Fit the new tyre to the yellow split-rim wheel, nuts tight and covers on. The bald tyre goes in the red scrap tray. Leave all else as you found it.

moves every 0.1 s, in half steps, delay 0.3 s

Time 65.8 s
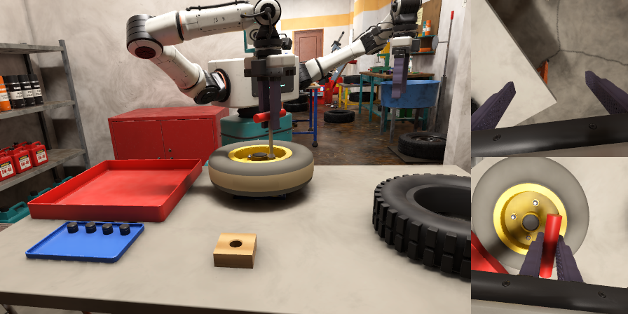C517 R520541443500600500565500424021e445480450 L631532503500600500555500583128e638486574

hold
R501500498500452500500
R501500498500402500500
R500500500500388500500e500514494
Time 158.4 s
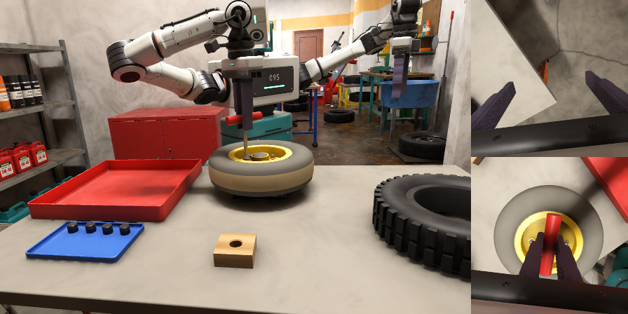C517 R503540445500600500432500573021e431495451 L631532503500600500555500583128e638486574

R500498500498384499500
R500500500500384500500e502508496
R500500500500384500500
R500500500498384499500e501506498
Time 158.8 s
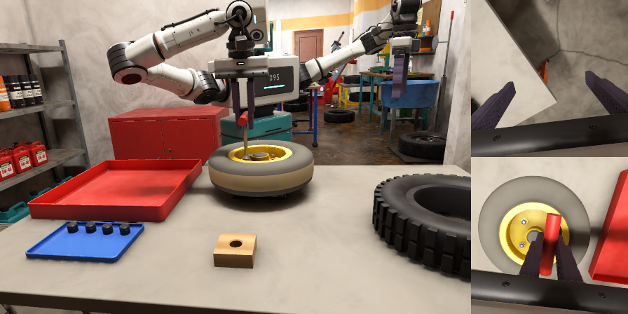C517 R503540445500600500400500492021e432496450 L631532503500600500555500583128e638486574

R500498500498392499500
R500492500500432500500
R500486500500484500500
R500488500500546500500e498488504
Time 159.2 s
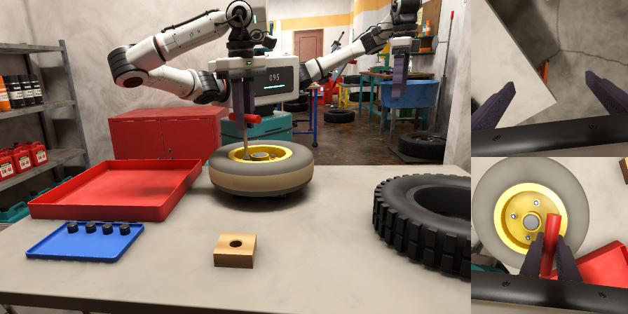C517 R503540445500600500435500424021e432497449 L631532503500600500555500583128e638486574

R500494500500594500500e498488506
R500500500500612500500
R501500498500614500500
R501498498500614500500e498488506
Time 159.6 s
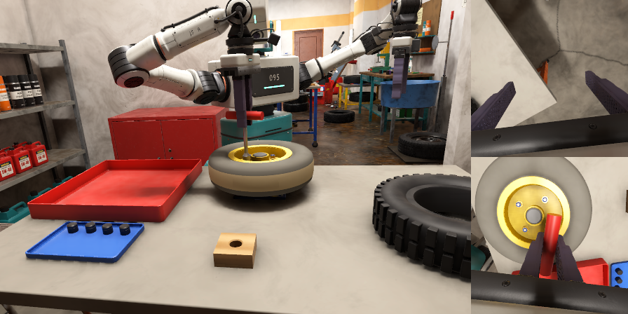C517 R503538445500600500437500422021e433496449 L631532503500600500555500583128e638486574

R500500500500614500500
R500498500500616500500
R500498500500616500500e496490505
R500500500500614500500
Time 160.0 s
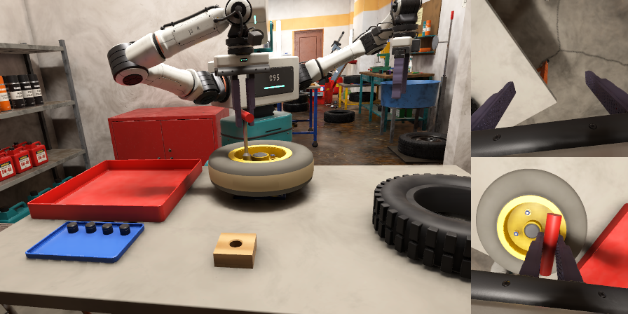C517 R503538445500600500401500488021e432495450 L631532503500600500555500583128e638486574

R500500500500614500500
R498498499500616500500e498490506
R498498499502616501500
R499498502502614501500
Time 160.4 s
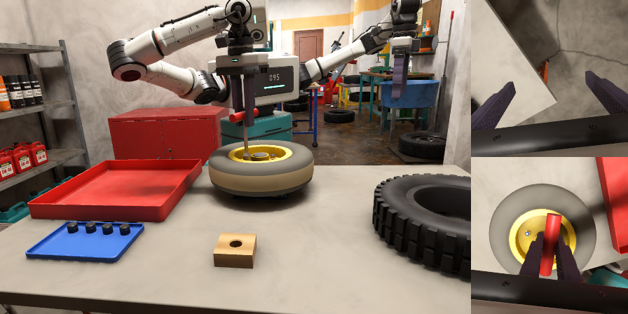C517 R503538445500600499436501577021e432493451 L631532503500600500555500583128e638486574

R499500502500614500500e497486507
R500498500500616500500
R500498500500616500500
R500500500500616500500e500490506
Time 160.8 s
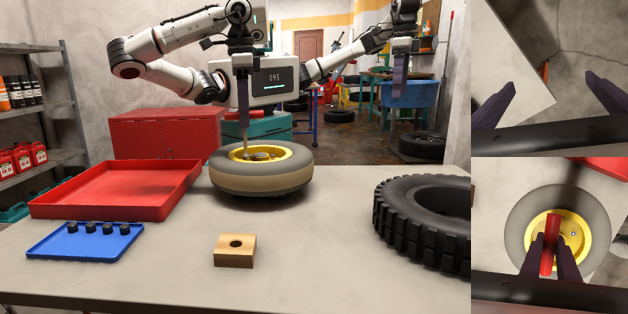C517 R503538445500600500519500598021e431491452 L631532503500600500555500583128e638486574

R499500502500614500500
R501498503500614500500
R499498502500616500500e497486507
R500498500500616500500
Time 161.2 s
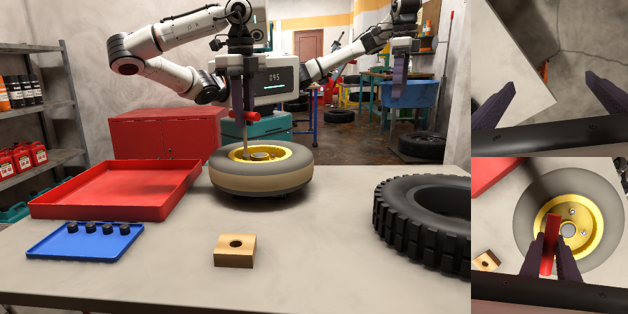C517 R503538445500600500589500546021e431489454 L631532503500600500555500583128e638486574

R500498500501616498500
R500500500500616500500e496488509
R502500501500606500500
R502506501500564500500
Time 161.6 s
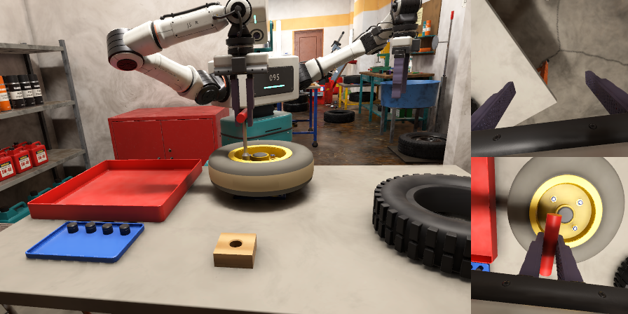C517 R503538445499600500596501471021e431486455 L631532503500600500555500583128e638486574

R500512500500522500500
hold
hold
hold
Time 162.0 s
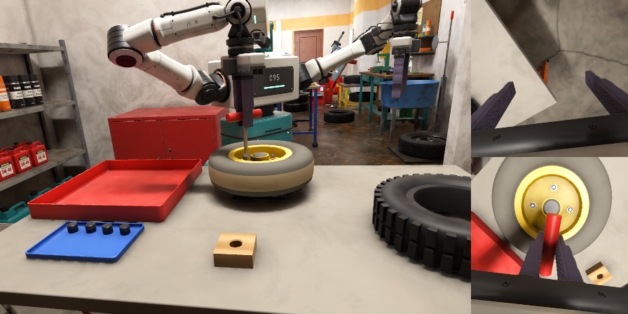C517 R503539445500600501553501415021e430485456 L631532503500600500555500583128e638486574

R500500500500450500500
R500500500500400500500e500508496
R498500499500386500500
R498500499500386500500
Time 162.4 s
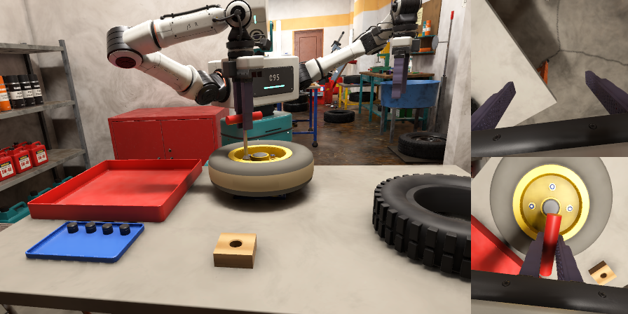C517 R503540445500600501556501417021e430486455 L631532503500600500555500583128e638486574

R498500499500384500500e502508494
R501500498500384500500
R501500498499384502500
R501500498497384501500e502508494
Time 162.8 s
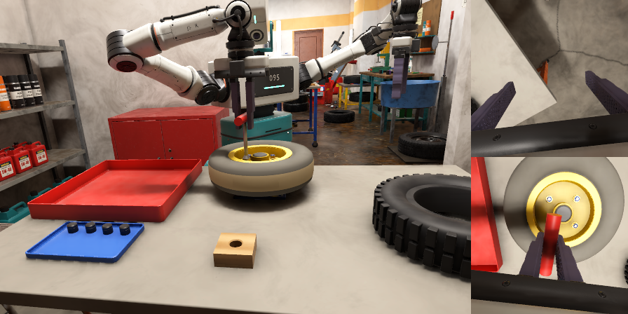C517 R503540445500600500598500479021e430488454 L631532503500600500555500583128e638486574

R498500499498384499500
R499498497498384499500
R501498498500382500500e503504497
R501498498499382502500
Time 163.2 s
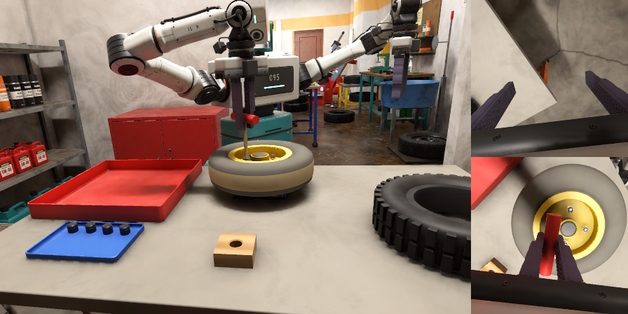C517 R503540445500600500570500571021e431491453 L631532503500600500555500583128e638486574

R502498501497384501500
R500498500498384499500e502506496
R500500500498384499500
R500500500498384499500
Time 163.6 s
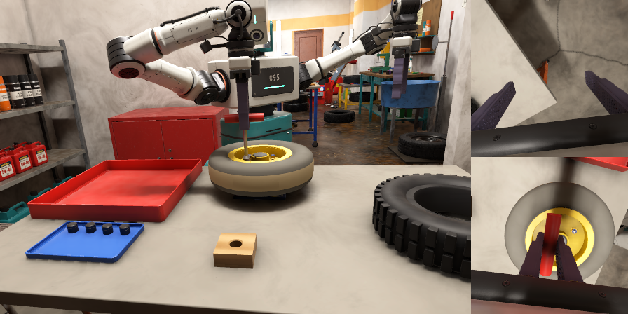C517 R503540445500600501498499600021e431492452 L631532503500600500555500583128e638486574

R501500498498384499500e501506498
R501498498500384500500
R500498500500384500500
R500498500498384499500e503506497
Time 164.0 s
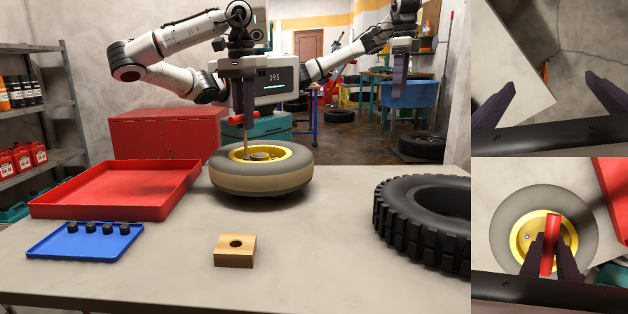C517 R503540445500600500415500552021e431494451 L631532503500600500555500583128e638486574

R500498500498384499500
R500498500498384499500
R500500500500384500500e503504497
R500498500500392500500
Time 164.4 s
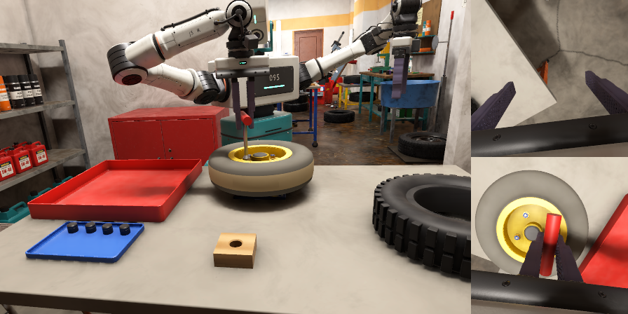C517 R503540445500600500403500477021e432496450 L631532503500600500555500583128e638486574

R500492500498434499500
R500486500498486499500
R500488500500546500500
R502496501500592500500e500488504
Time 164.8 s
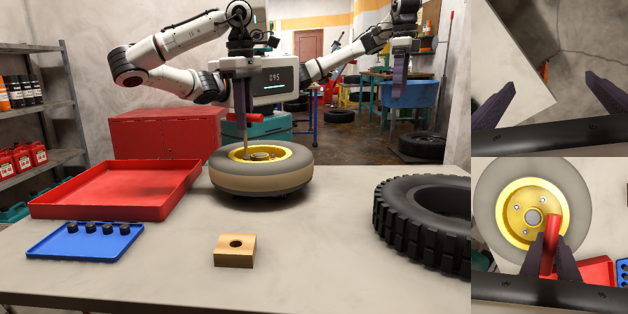C517 R503540445500600500460500408021e432497449 L631532503500600500555500583128e638486574

R500500500500612500500
R500498500500614500500
R500498500500614500500e498490504
R501500498500614500500
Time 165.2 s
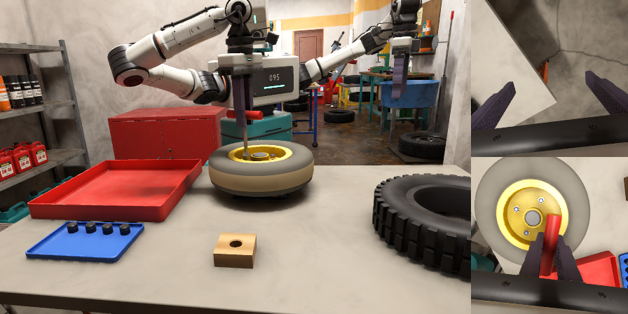C517 R503538445500600500425500434021e432496450 L631532503500600500555500583128e638486574

R500500500500614500500
R500498500500616500500e498488506
R500498500500616500500
R500498500500614500500
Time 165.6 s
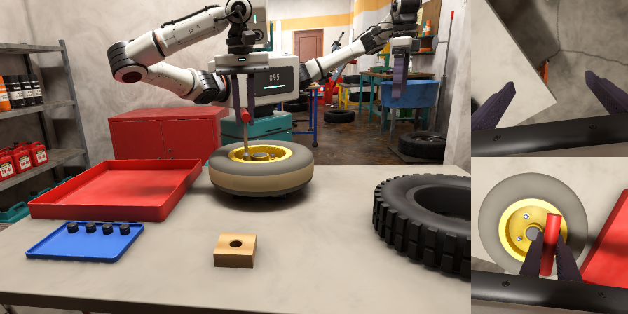C517 R503538445500600500400500505021e432494450 L631532503500600500555500583128e638486574

R498500499500614500500e498490506
R498500499500616500500
R500498500500616500500e497486507
R500498500500616500500
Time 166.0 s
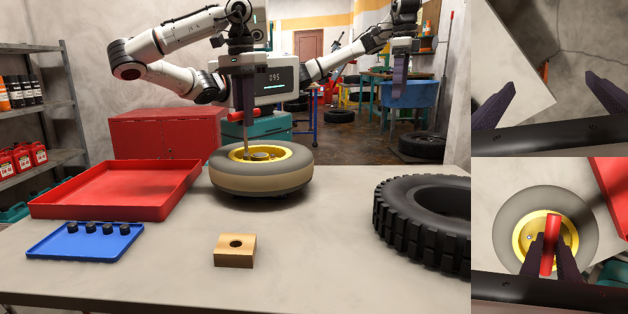C517 R503538445500600499441501581021e432493451 L631532503500600500555500583128e638486574

R500498500500614500500
R499498502501614498500e498492506
R499500502501616498500
R499500502500616500500e497488507
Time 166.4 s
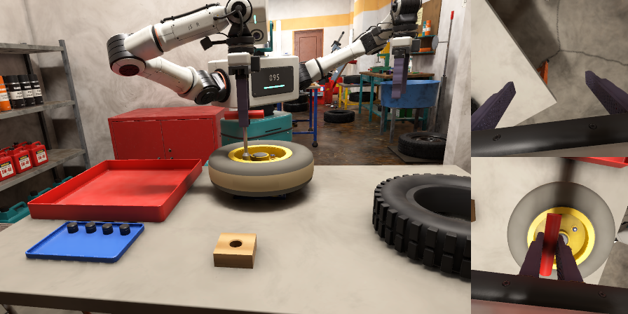C517 R503538445499600499536501593021e431490453 L631532503500600500555500583128e638486574

R500500500502616501500
R500498500500614500500
R500498500500614500500e496486509
R499498502500616500500
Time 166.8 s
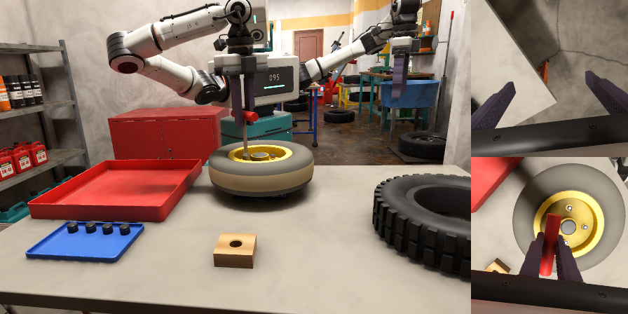C517 R503538445499600500595501530021e431487454 L631532503500600500555500583128e638486574

R501498503500616500500
R502500501498606499500e496488509
R500506500498566499500
R500510500500522500500
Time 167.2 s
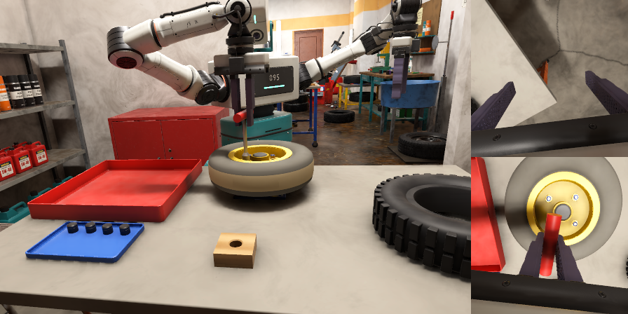C517 R503538445499600501583501445021e430485456 L631532503500600500555500583128e638486574

R500508500
hold
R500500500500500500500
hold
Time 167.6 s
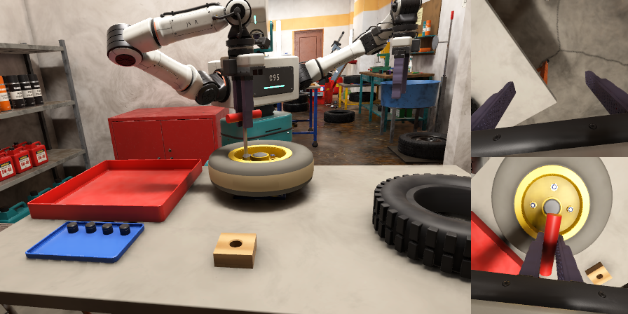C517 R503539445500600500555500417021e430484456 L631532503500600500555500583128e638486574

R500500500500492500500
R500500500500452500500
R498500499500408500500e500508496
R498500499500388500500
R498500499500384500500
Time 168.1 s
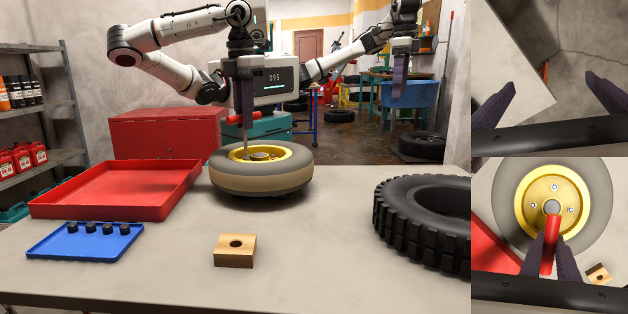C517 R503540445500600500561500421021e430485456 L631532503500600500555500583128e638486574

R499500497500384500500e503510493
R501500498500386500500
R501500498499386502500
R501500498497384501500e502508494
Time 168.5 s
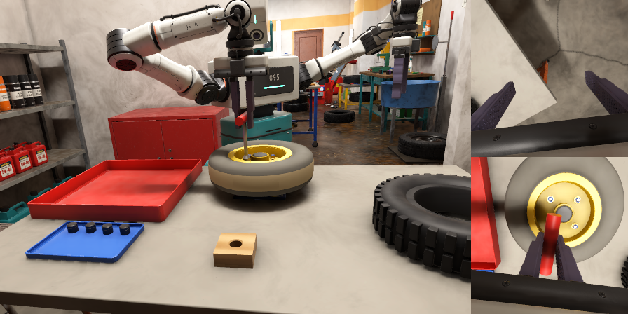C517 R503539445500600500600500494021e430488454 L631532503500600500555500583128e638486574

R501500498498384499500
R501500498498384499500
R501500498500386500500e502506496
R501500498498386499500
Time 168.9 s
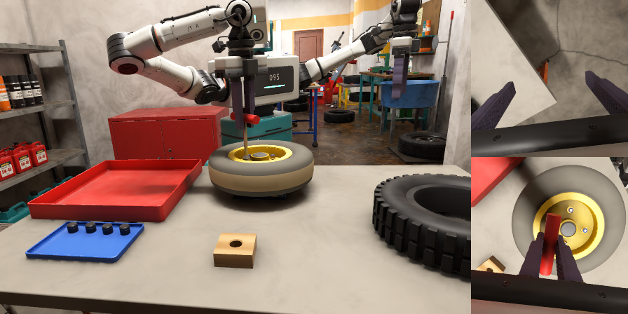C517 R503539445500600500575500566021e431489453 L631532503500600500555500583128e638486574

R500500500498384499500
R501500498498384499500e503506497
R501500498498384499500
R502500501498386499500
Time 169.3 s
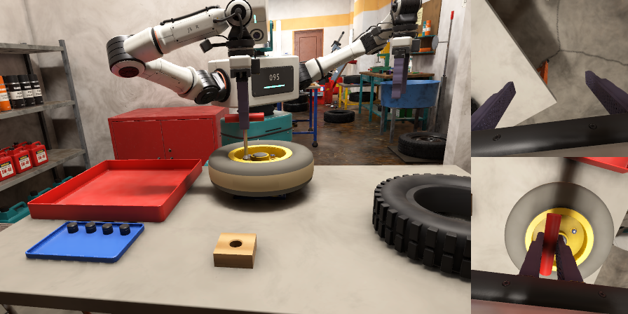C517 R503539445500600500497500600021e431491452 L631532503500600500555500583128e638486574

R502500501498386499500e502506496
R502500501498384499500
R500500500500384500500
R500500500500384500500e501506498
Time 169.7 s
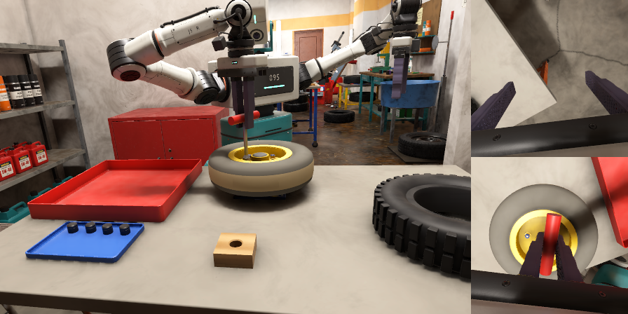C517 R503539445500600500420500560021e432494451 L631532503500600500555500583128e638486574

R500500500501386498500
R500500500501386498500
R500500500500384500500e501504498
R500500500500392500500
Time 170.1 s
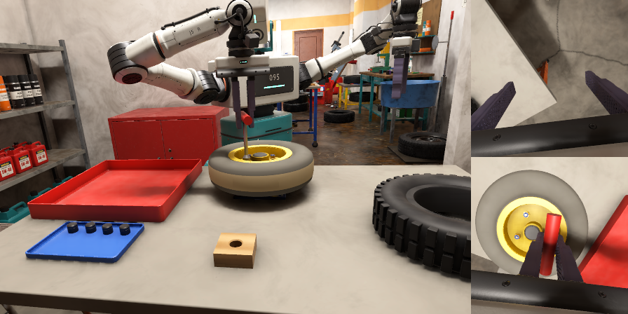C517 R503539445500600500403500475021e432495450 L631532503500600500555500583128e638486574

R500500500500434500500
R500500500500478500500
hold
hold
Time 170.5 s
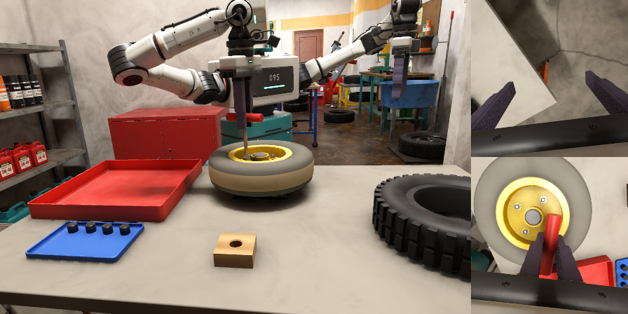C517 R503539445500600500456500410021e433496449 L631532503500600500555500583128e638486574

R500488500
R500472500500506500500
R500456494498532499500
R498450484498560499500
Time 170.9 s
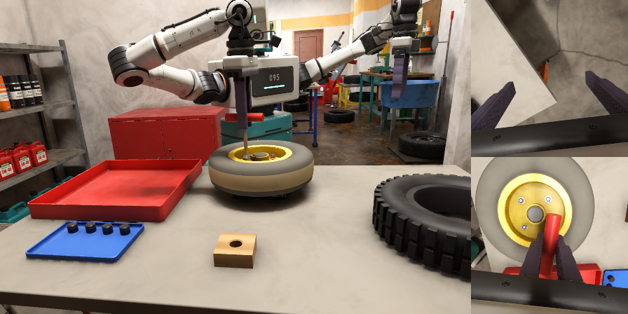C517 R503539445500600500465500406021e433496449 L631532503500600500555500583128e638486574

R497462471500584500500e507476505
R494480457500598500500
R494492450500604500500
R494498452500606500500
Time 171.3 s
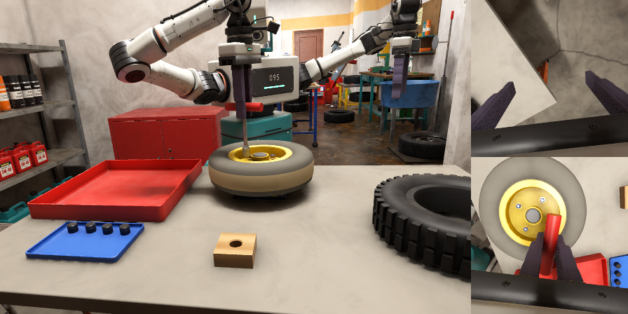C517 R503530443500600500436500423021e435492450 L631532503500600500555500583128e638486574

R493500454499606502500e501492503
R494500457497606501500e503488503
R496498457498606499500e504490502
R495498459500606500500e506492500
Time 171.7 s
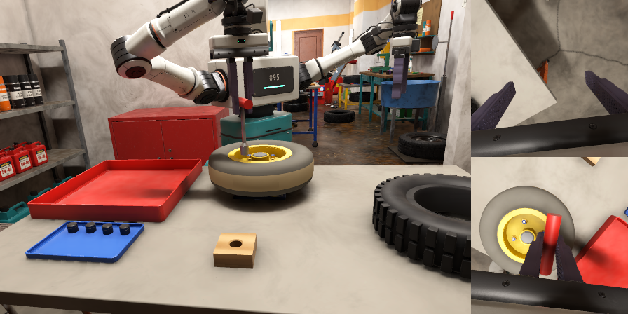C517 R502528433501600501401501483021e435492450 L631532502500600500555500583128e638486574

R494500461500606500500e509492499
R494502461497606501500e506492500
R496502462497606501500e509492499
R495502464500606500500e510492497
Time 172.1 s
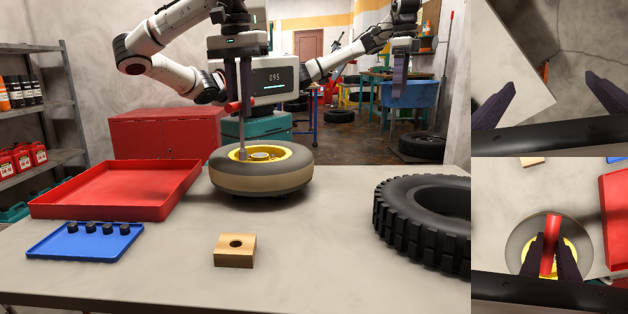C517 R501528424500600500420500561021e436489450 L631532503500600500555500583128e638486574

R495504464500606500500e510494497
R495506464500606500500e512492498
R495508465500606500500e512494498
R495508465498606499500e510494497
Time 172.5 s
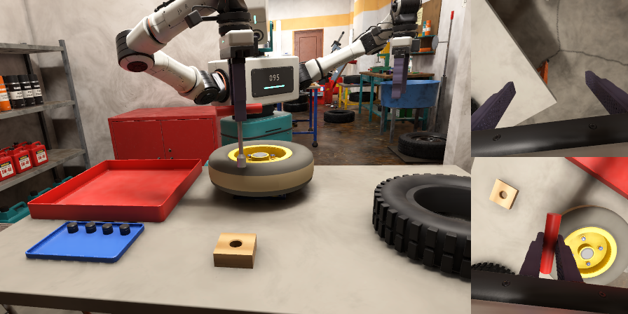C517 R500529414500600500501500600021e439487449 L631532502500600500555500583128e638486574

R495510464498608499500e512494496
R495510464500608500500e514494497
R495512464500606500500e517496494
R497512464500606500500e517496496
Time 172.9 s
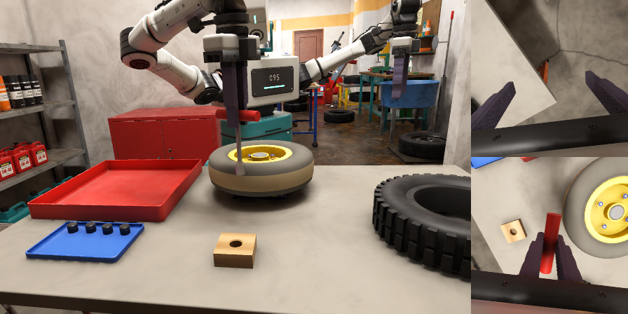C517 R498531406500600500574500567021e442486449 L631532503500600500555500583128e638486574

R495514464500606500500e517496494
R494514461498606499500e520496493
R495514459498606499500e522498494
R496514457500606500500e527500492
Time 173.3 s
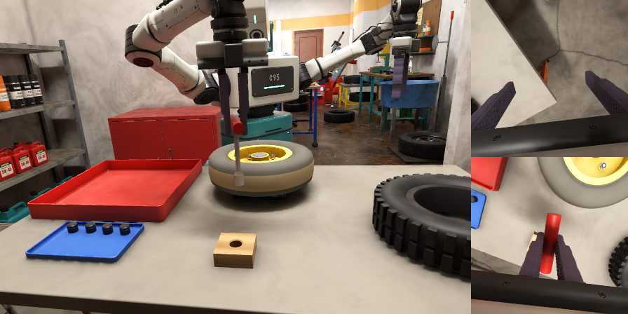C517 R498534399500600501600500501021e445485448 L631532503500600500555500583128e638486574

R495516455499606502500e532502489
R494520450499604502500e539504490
R492524445498602499500
R493528443498596499500
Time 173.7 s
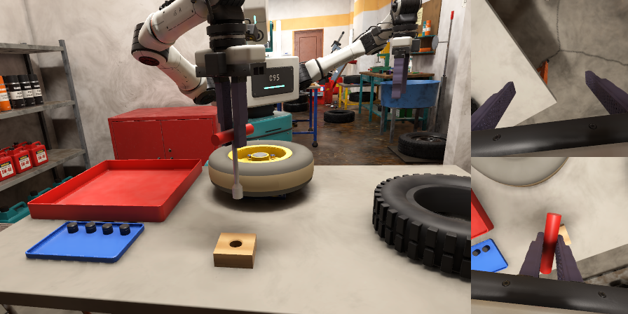C517 R497538388500600501561501421021e452485446 L631532503500600500555500583128e638486574

R494540457497564501500
R496548472497530501500
R499544487
R500534496500502500500
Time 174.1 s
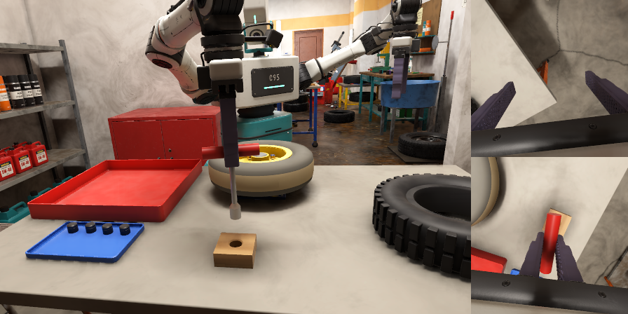C517 R495544377501600501492501400021e462489442 L631532503500600500555500583128e638486574

R500528500
R501528503
R500526500
R500520500
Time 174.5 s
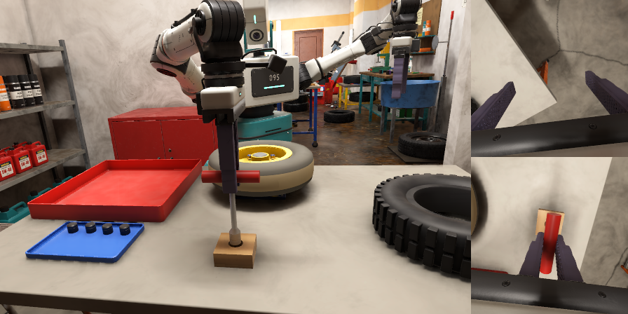C517 R495553374500600500484500401021e462492441 L631532503500600500555500583128e638486574

R500510500
hold
hold
R501500498
